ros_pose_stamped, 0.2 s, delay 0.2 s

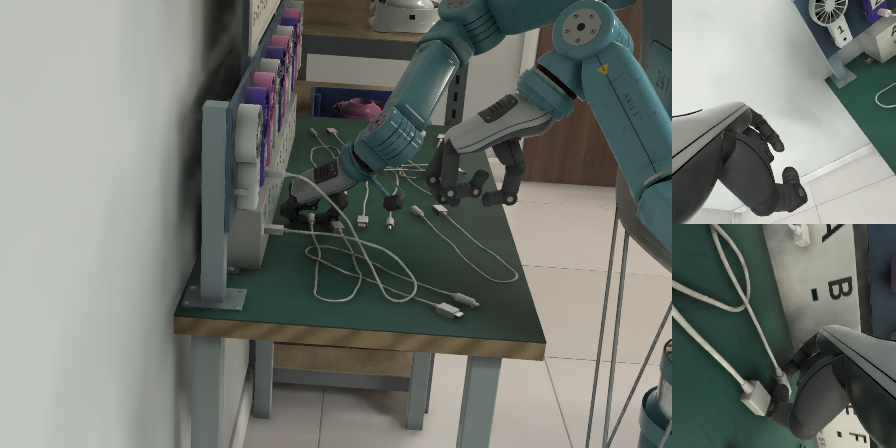R 546 -330 -1, -2 -51 -86, 100 -5 1, 1, tips 17 35 105, 19 58 106, 7 43 66. L 446 138 211, 0 0 -100, -100 0 0, 13, tips 18 -27 106, 17 -67 107, 6 -43 75. Base. Camera 785 1090 605, -18 -90 -39, -98 17 6
right_pose: {position: {x: 0.5457, y: -0.3299, z: -0.0015}, orientation: {x: 0.700, y: 0.662, z: -0.191, w: 0.185}}
right_gripper: {position: 0.0010}
right_thumb: {thumb_x: 0.0174, thumb_y: 0.0347, thumb_z: 0.1050}
right_index: {index_x: 0.0185, index_y: 0.0582, index_z: 0.1062}
right_middle: {middle_x: 0.0066, middle_y: 0.0434, middle_z: 0.0660}
left_pose: {position: {x: 0.4458, y: 0.1381, z: 0.2105}, orientation: {x: 0.707, y: -0.707, z: 0.000, w: 0.000}}
left_gripper: {position: 0.0134}
left_thumb: {thumb_x: 0.0178, thumb_y: -0.0267, thumb_z: 0.1061}
left_index: {index_x: 0.0174, index_y: -0.0668, index_z: 0.1074}
left_middle: {middle_x: 0.0062, middle_y: -0.0434, middle_z: 0.0745}
base: {forward: 0.0000, left: 0.0000, turn_left: 0.000}

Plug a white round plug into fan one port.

right_pose: {position: {x: 0.5437, y: -0.3294, z: -0.0034}, orientation: {x: 0.711, y: 0.649, z: -0.201, w: 0.182}}
right_gripper: {position: 0.0018}
right_thumb: {thumb_x: 0.0176, thumb_y: 0.0340, thumb_z: 0.1058}
right_index: {index_x: 0.0185, index_y: 0.0574, index_z: 0.1072}
right_middle: {middle_x: 0.0066, middle_y: 0.0438, middle_z: 0.0683}
left_pose: {position: {x: 0.4459, y: 0.1380, z: 0.2104}, orientation: {x: 0.707, y: -0.707, z: 0.000, w: 0.000}}
left_thumb: {thumb_x: 0.0174, thumb_y: -0.0271, thumb_z: 0.1061}
left_middle: {middle_x: 0.0062, middle_y: -0.0437, middle_z: 0.0743}
base: {forward: -0.0001, left: -0.0003, turn_left: 0.000}
